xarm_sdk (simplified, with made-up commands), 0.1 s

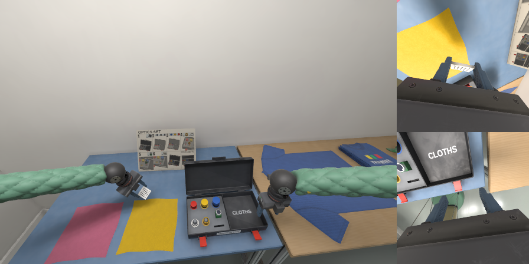R 503 -294 183, 0 0 -100, 13 -99 0, 70. L 622 319 148, 24 -26 -93, 83 -45 34, 49. Base. Camera 150 3 837, 83 2 -55, 2 -100 0
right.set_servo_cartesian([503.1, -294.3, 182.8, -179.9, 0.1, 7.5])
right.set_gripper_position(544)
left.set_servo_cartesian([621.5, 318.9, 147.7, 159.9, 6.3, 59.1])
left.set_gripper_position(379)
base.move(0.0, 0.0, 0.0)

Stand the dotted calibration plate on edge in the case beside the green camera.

right.set_servo_cartesian([503.1, -294.3, 182.8, -179.8, 0.0, 7.5])
left.set_servo_cartesian([603.2, 273.0, 150.4, 159.4, -0.7, 53.6])
left.set_gripper_position(296)
